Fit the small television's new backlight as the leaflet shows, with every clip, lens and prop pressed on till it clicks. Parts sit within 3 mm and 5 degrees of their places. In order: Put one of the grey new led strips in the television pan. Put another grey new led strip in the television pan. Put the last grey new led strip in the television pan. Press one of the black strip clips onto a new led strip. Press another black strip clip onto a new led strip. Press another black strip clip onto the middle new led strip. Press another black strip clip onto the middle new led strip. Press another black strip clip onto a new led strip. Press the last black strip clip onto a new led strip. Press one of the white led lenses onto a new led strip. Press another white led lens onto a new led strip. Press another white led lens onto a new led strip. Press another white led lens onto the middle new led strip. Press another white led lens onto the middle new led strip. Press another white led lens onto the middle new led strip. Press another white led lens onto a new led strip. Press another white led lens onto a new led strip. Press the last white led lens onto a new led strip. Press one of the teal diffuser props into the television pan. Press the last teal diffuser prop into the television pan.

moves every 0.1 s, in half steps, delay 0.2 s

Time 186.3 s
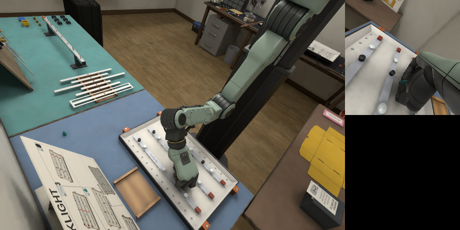C544 R550665325501600496554496416001t523540628i524569630m508553582r487549573e592630403

R498498499m500500501
Rt500499500i500501500
R500498500t500499500i500501500
R500496500t500497500i500503499
R500492500t500495500i499504500
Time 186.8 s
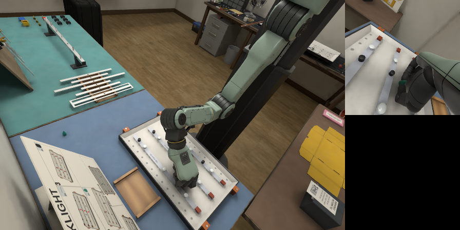C544 R550665325501600496554496416003t522539628i524570630m508553582r487549573e592630403

R500482500t500497500i499505500m500500501r500500502
R496472502t500499500m500500504r500499504
R475462508501506498500t500501500m500500506r500499505
R452460515501516498500r500499504
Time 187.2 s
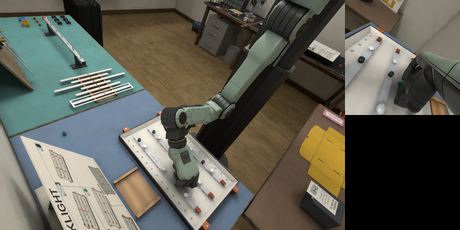C544 R550663325501600496554496416010t522535628i524574630m508552582r487549573e592630403

R438474519500526500500r500500503
R431490521500532500500m500500502
R430498523500536500500
R430500523499538502500
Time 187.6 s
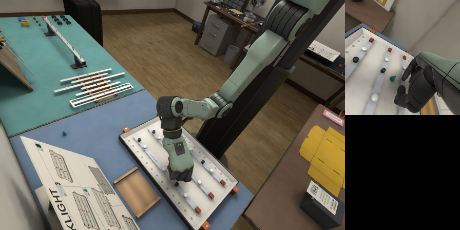C544 R540656328501600496544496410010t522536628i524576630m508552588r487548578e587628403

R430500523500538503500
R430500523502536501500
R430500520500536500500
R430500520499538502500
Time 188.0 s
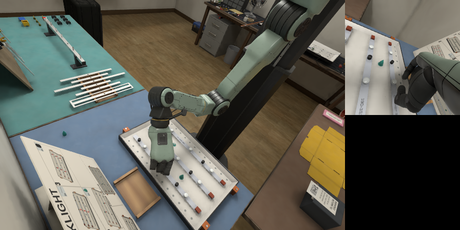C544 R525655333500600496517496401009t522536628i524576630m508552589r487548579e585628405

R430500523500538503500
R430498523500538503500
R431500521500536503500
R431500521500536503500
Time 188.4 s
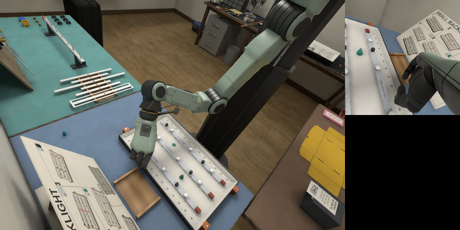C544 R509655338500600496488496401009t522536628i524576630m508552589r487548579e581627407

R430498520499538502500
R431500521500538500500
R430500523502538501500
R428500522500538503500
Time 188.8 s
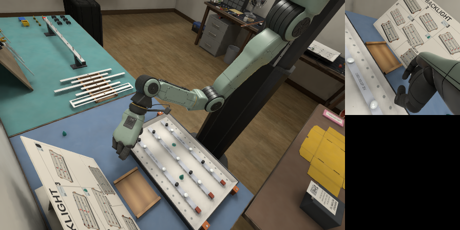C544 R493655343498600496461495408009t522536628i524576630m508552589r487548579e577625407

R430500520500538503500
R430498520500538503500
R431498521500536503500
R430500523500536503500
